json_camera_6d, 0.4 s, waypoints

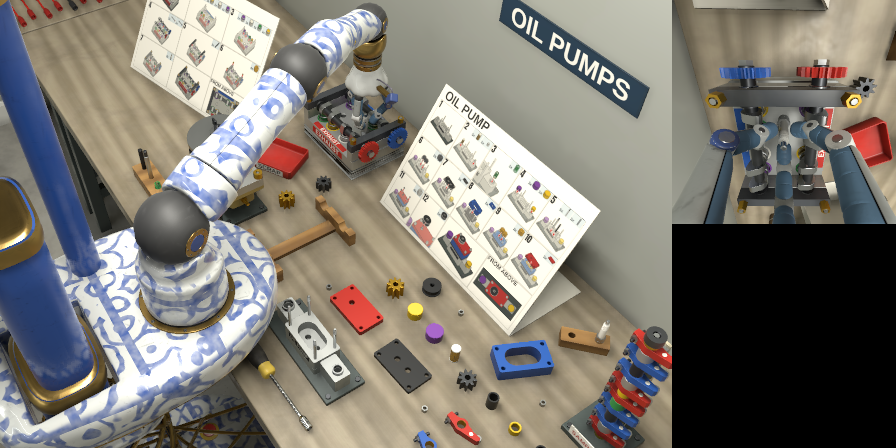R 65 -236 1727, 0 67 74, -100 5 -5, 18, tips 0 -17 146, 15 9 147, -15 9 146. Base. Camera 1236, 1 -67 -74
{"arm": {"position": [0.065, -0.236, 1.727], "rotation": [0.075, 0.738, -0.670, -0.997, 0.053, -0.053], "gripper": 0.018, "thumb": [0.000, -0.017, 0.146], "index": [0.015, 0.009, 0.147], "middle": [-0.015, 0.009, 0.146]}, "base": [0.000, 0.000, 0.000]}

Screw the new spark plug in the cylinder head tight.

{"arm": {"position": [0.066, -0.235, 1.728], "rotation": [0.783, 0.464, -0.414, -0.622, 0.577, -0.530], "gripper": 0.019, "thumb": [0.000, -0.017, 0.146], "index": [0.015, 0.009, 0.147], "middle": [-0.016, 0.009, 0.146]}, "base": [0.000, 0.000, 0.000]}
